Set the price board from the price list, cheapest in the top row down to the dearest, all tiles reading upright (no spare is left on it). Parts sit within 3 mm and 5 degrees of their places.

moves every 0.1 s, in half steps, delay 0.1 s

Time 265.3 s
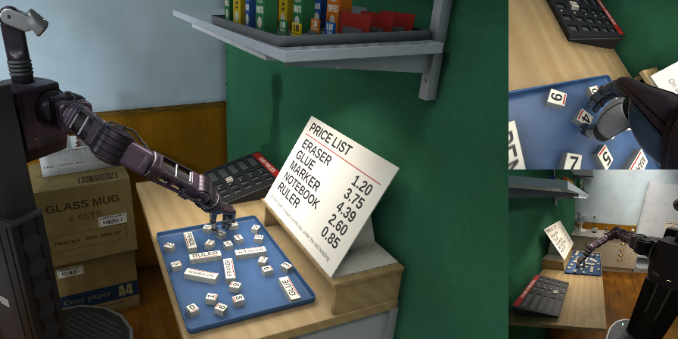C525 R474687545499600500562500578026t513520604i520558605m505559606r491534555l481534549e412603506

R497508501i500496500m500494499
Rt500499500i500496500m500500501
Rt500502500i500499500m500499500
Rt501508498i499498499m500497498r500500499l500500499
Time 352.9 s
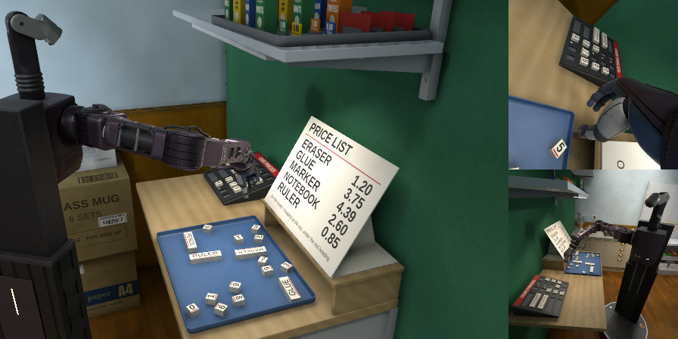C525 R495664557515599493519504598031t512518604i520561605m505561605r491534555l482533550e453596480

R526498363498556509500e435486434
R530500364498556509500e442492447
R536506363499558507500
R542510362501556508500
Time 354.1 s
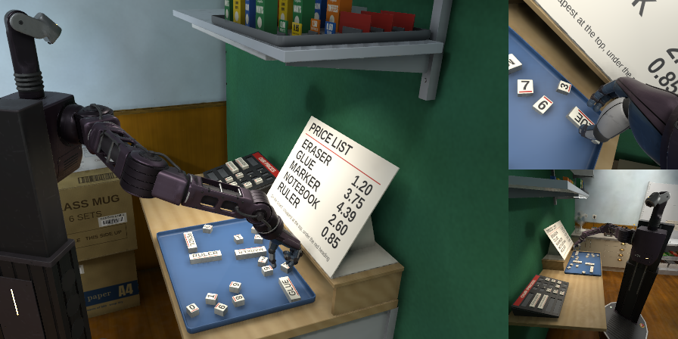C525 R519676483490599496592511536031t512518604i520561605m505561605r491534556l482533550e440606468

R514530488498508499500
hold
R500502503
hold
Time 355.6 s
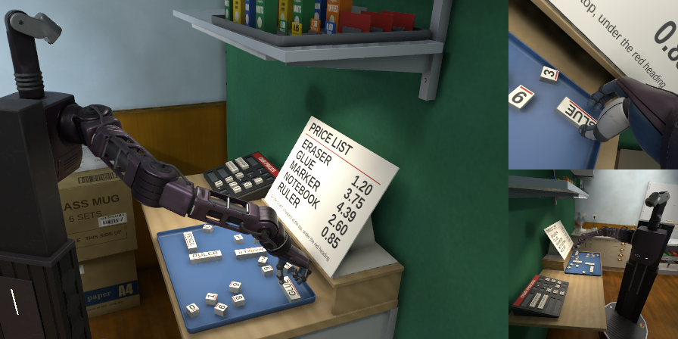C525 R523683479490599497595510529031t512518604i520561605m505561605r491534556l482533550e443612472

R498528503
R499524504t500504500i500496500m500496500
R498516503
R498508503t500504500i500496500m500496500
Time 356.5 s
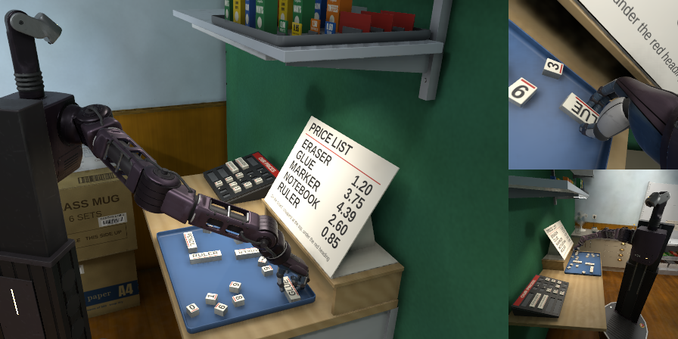C525 R523689479490599497595510529023t513521604i520557605m505557605r491534554l482533549e444616474

Rt501513497
R498496503t501513497i499493499m500493498r500500498l501500498
R492480501t501512497r500500498
R488460499500496500500r500500498l500500498
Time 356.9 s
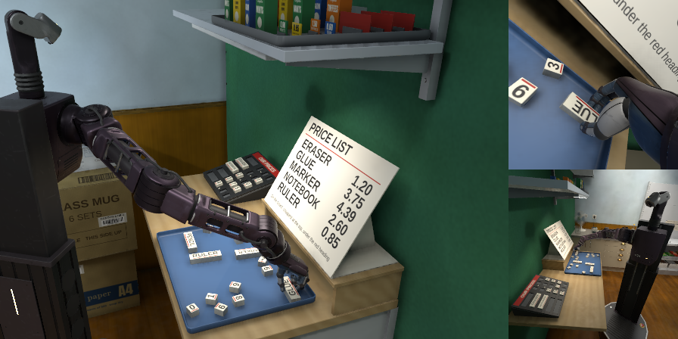C525 R522688479490599497595511529022t513522604i520557605m506557605r492533552l483533547e443615473

R486430502500484500500
R483410512499470502500r500500498l500500498
R469410549498450503500
R452424587498436503500
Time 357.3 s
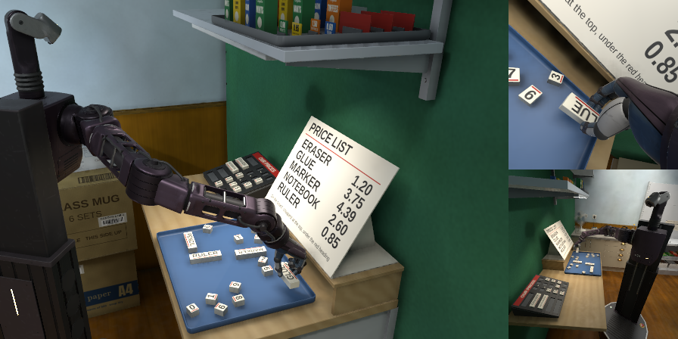C525 R519672482490599494588512547021t513522604i520556606m506557605r492533550l482533545e440607469

R442454617498426506500r500501498l500501499
R439480630496420505500
R441500637496416505500
R444508639496416505500
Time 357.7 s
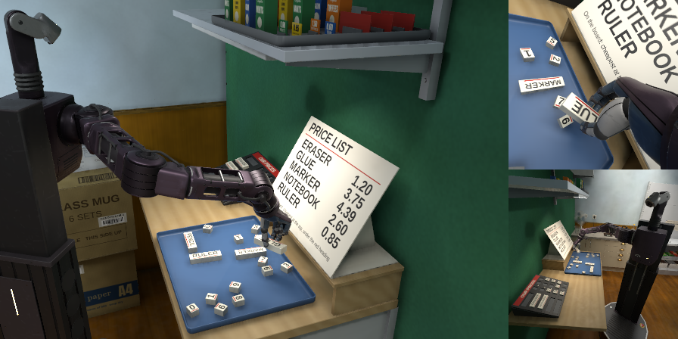C525 R509667502492599487558515580021t513522604i520556606m506557605r492534548l482534544e439604468

R448512642495418503500r500501499l500501499
R453514638496424502500
R460514629497434500500
R468512609497448500500
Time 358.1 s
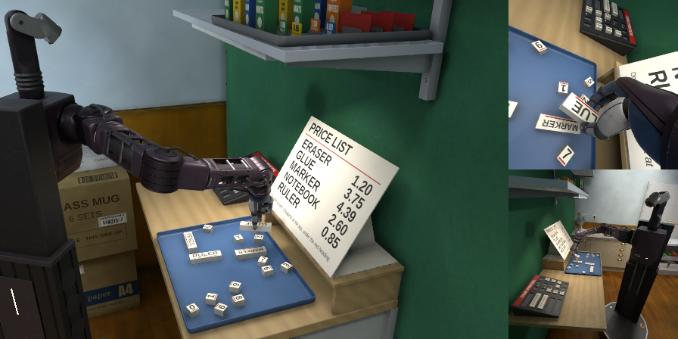C525 R500669528499598481509519598021t513522604i520556606m506557605r492535547l482535543e447605475

R479508582497464500500r500501500
R485504555499478502500
R492502529500490500500
hold
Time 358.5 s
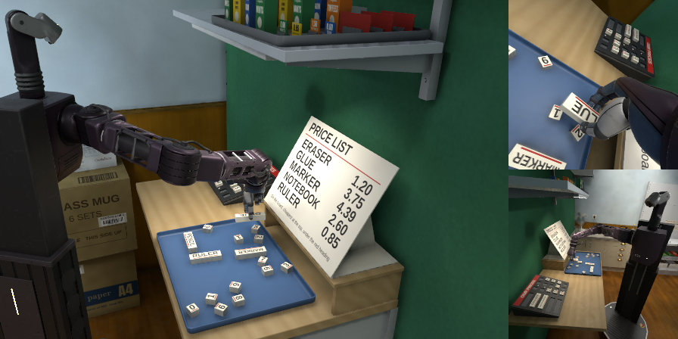C525 R497671543503598480487520597021t513522604i520556606m506557605r492536547l482535543e456605484

hold
hold
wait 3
R498498499
hold
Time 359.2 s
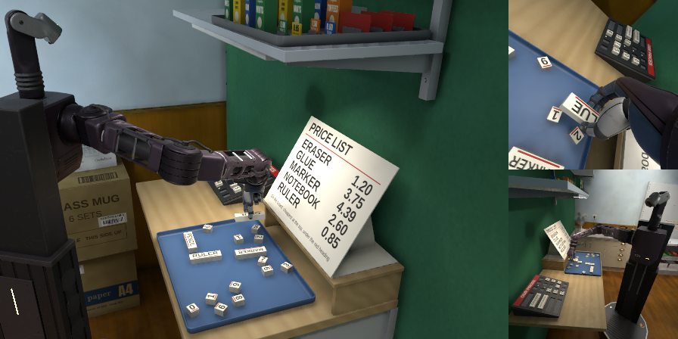C525 R496671543503598480486520597021t513522604i520556606m506557605r492536547l482535543e456605484

hold
hold
R498500503 B501501499
B506505494
B515512485
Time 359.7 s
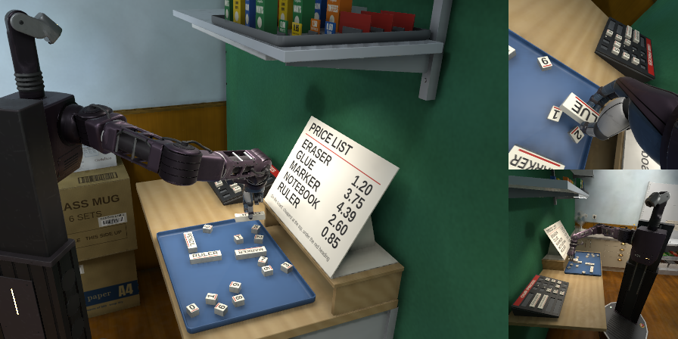C525 R496671543503598480486520597021t513522604i520556606m506557605r492536547l482535543e456605484

B526521473
B535529463
B542535455
B547538451
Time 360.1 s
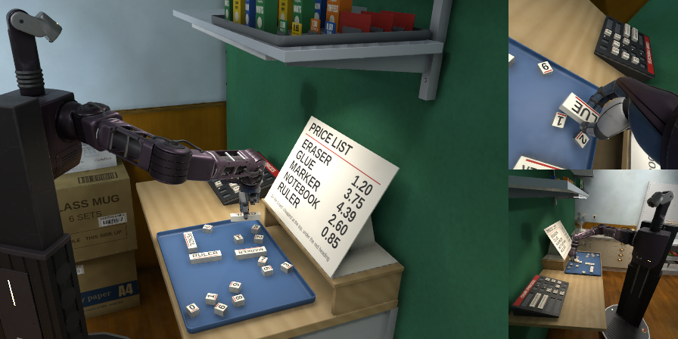C525 R492671544502598480493520598021t513522604i520556606m506557605r492536547l482535543e448605488

B549539449
B549539449
B544535454
B537530461
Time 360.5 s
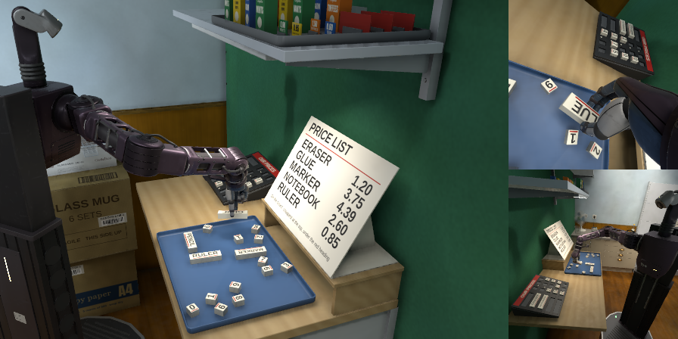C525 R482671547499598480508520598021t513522604i520556606m506557605r492536547l482535543e430605498

B528523470
B518515481
hold
hold
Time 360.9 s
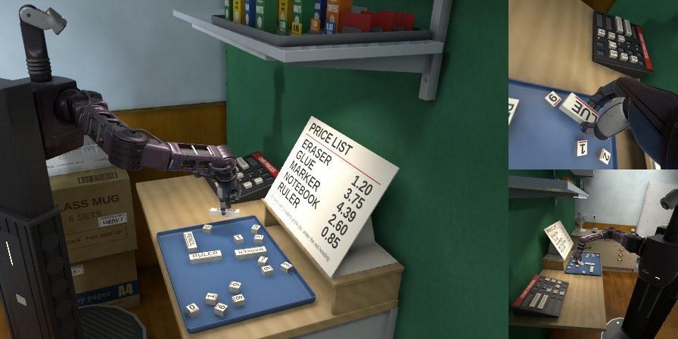C525 R477671549497598480517520596021t513522604i520556606m506557605r492536547l482535543e421605506

hold
hold
hold
Rt502512497i500493498m499493498
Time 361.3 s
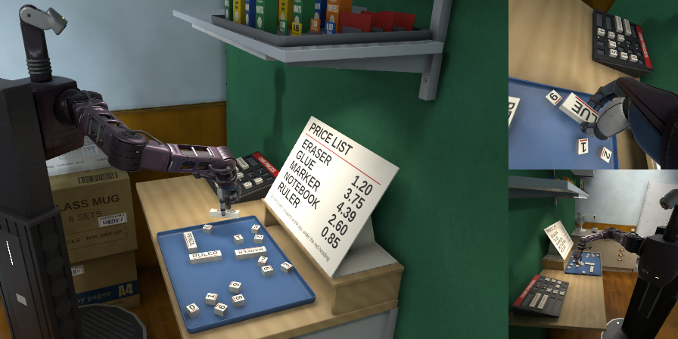C525 R477671548497598480517520597021t513522604i520556606m506557605r492536547l482535543e421605505

hold
hold
R498498523498492499500
R500496547497480501500
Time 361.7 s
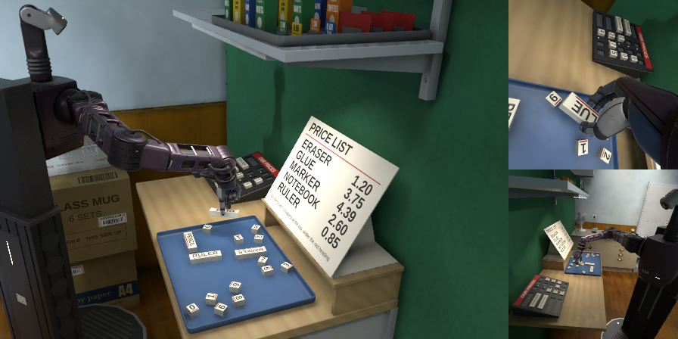C525 R477671549497598480516520597021t513522604i520556605m505556605r492536547l482535543e421605506

R499496578496464500500
R500496604494450500500
R495494630491432497500
R491492646491418497500
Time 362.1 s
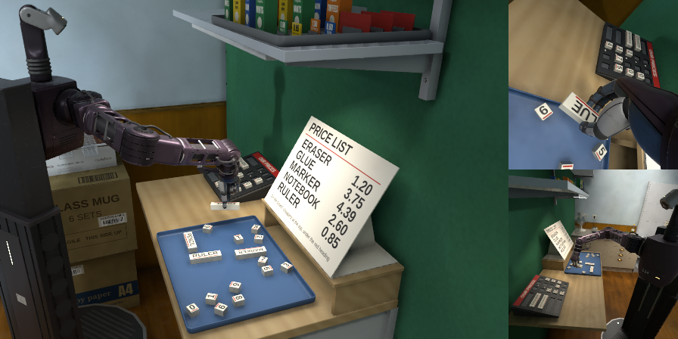C525 R477670562502597477495523597021t513522604i520556605m505556605r492536547l482535543e429604512

R486490653489408494500
R483490649490404492500
R476488647491402488500
R472486645494402487500e548482635
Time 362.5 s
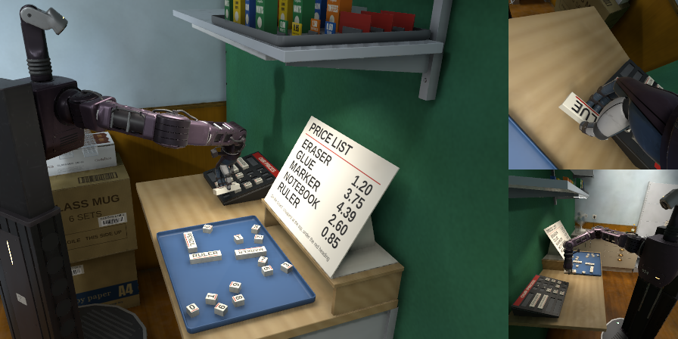C525 R476669590520595477443531576021t513522604i520556605m505556605r492536547l482535543e446600534

R470486645496402488500e536480641
R468490644499404487500e520484642
R467500643500408487500e508494639
R468506639503414486500e495498635
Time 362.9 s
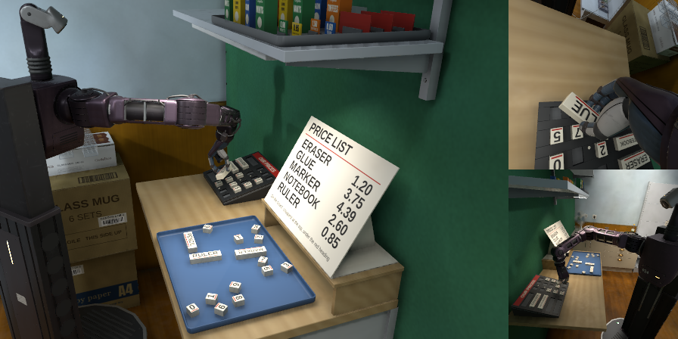C525 R471667620538592494411539523021t513522604i520556605m505556605r492536547l482535543e453597562

R472516622502428488500
R478526601503442491500
R488532566502462494500
R495532537503478497500
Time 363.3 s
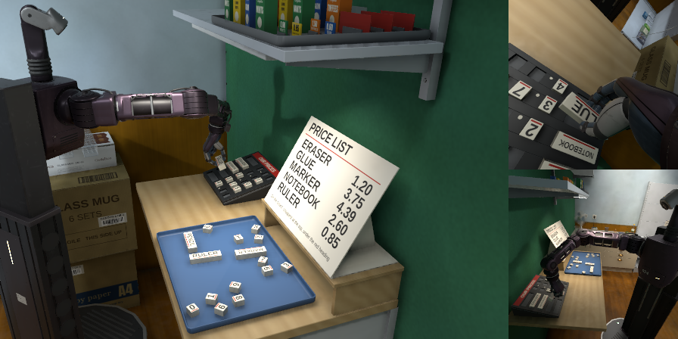C525 R467670645543589516414545478021t514522604i520556605m505556605r492536547l482535543e451598587

R499522515
hold
R498498499501500498500
hold
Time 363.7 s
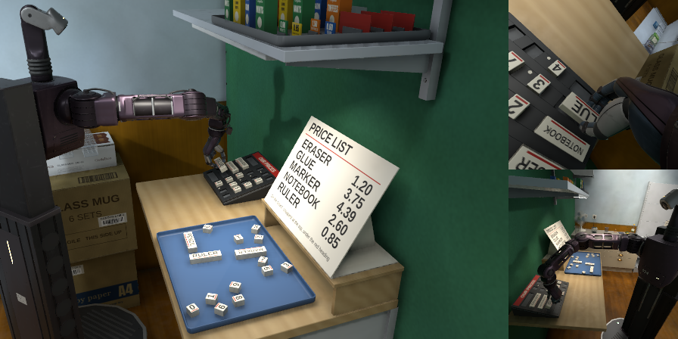C525 R466675650542588521417547470021t514522604i520556605m505556605r492536547l482535543e450601592

hold
R500510500498496499500t500512497m500494498
R502520501496494500500
R502522501
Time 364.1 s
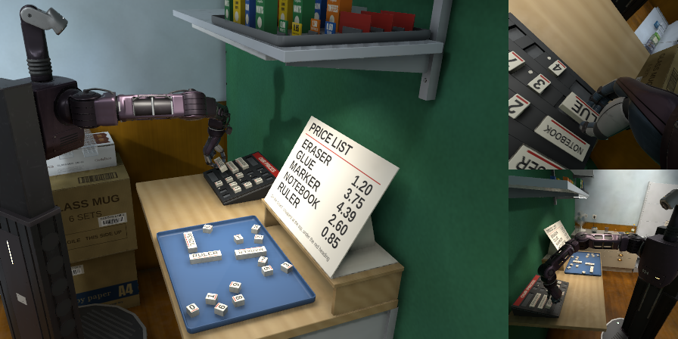C525 R467675650542588521417547469021t513522604i520556605m505556605r492536547l482535543e449601593

R502518501
R500514500
R500510500
R501506496499500497500
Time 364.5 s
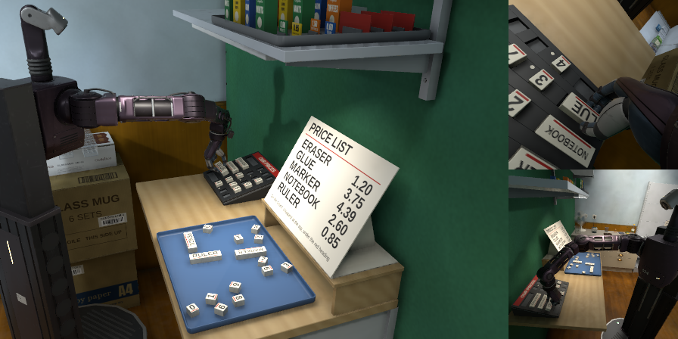C525 R467679651542589520418546467021t513522604i520556605m505556605r492536547l482535543e448604595

R502504494
R500502496494502498500
R498502499492502497500
R494500500494502500500
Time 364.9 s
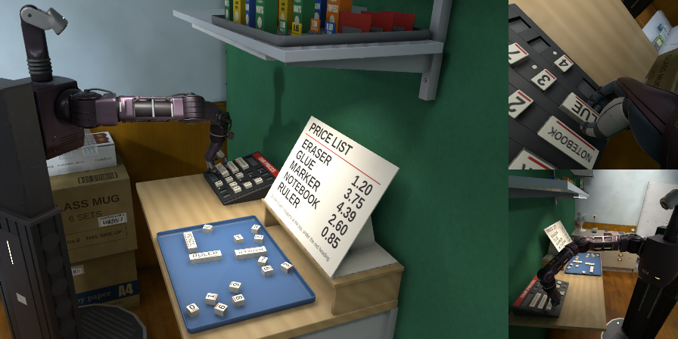C525 R468681650542589519418546466021t513522604i520556605m505556605r492536547l482535543e448605596

R492500499495502502500
R498500499493500514500
R503502503491500524500e477518545
R503500503492500521500
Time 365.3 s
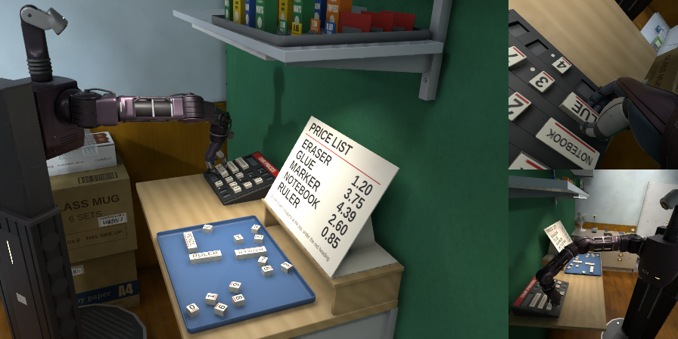C525 R468681650538592514415540465021t513522604i520556605m505556605r492536547l482535543e445607601

R501498503
hold
hold
hold
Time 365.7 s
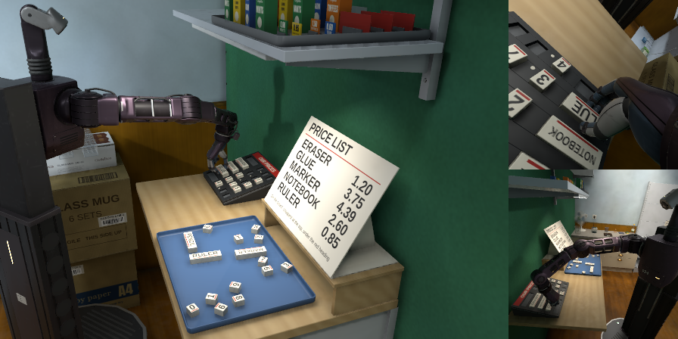C525 R468681651531594511413533464021t513522604i520556605m505556605r492536547l482535543e444608604

hold
R496498499
hold
R497496497
hold
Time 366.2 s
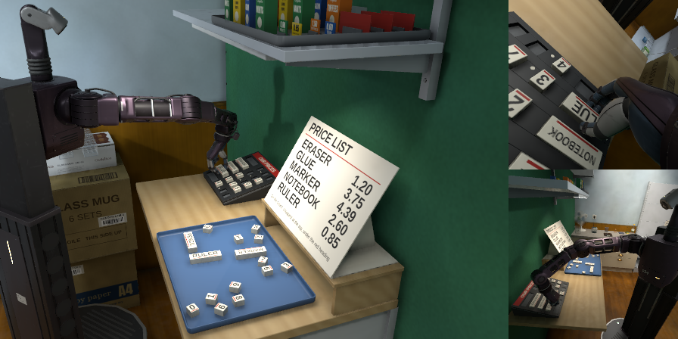C525 R468681651532594511413533464021t513522604i520556605m505556605r492536547l482535543e444608604

hold
hold
Rt500507499i499497499m500497499
Rt500499500i500499500m500499500
Rt500498500i500502500m500502500
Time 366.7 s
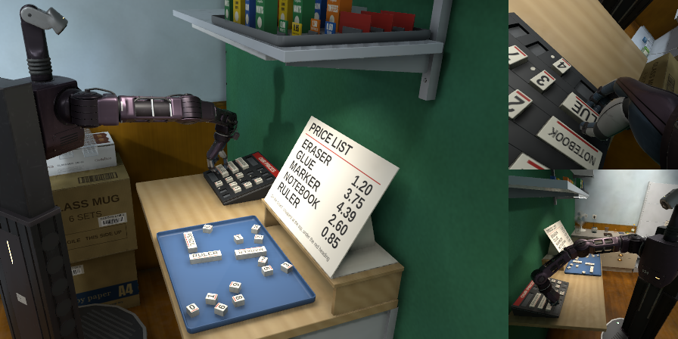C525 R468681650532594511413533464022t513521605i520556605m505556605r492536547l482535543e444608603

Rt500496500i500504500m500504500
Ri500504500m500504500
Rt500499500m500503500r500500501l500500501
Rr500500503l501498502
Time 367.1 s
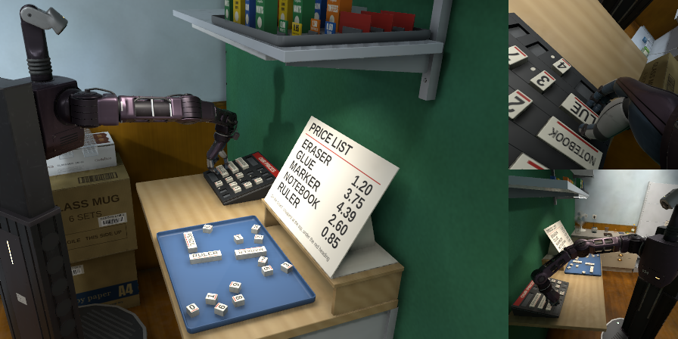C525 R468681650532594511413533464029t513518605i520559605m505559605r492536547l482535543e444608603

Rr500499503l501497503
R494490498r500498505l500499503e503486499
R491470497r500499504l500500503e508468490
R488454481504506500500l500500502e524452464
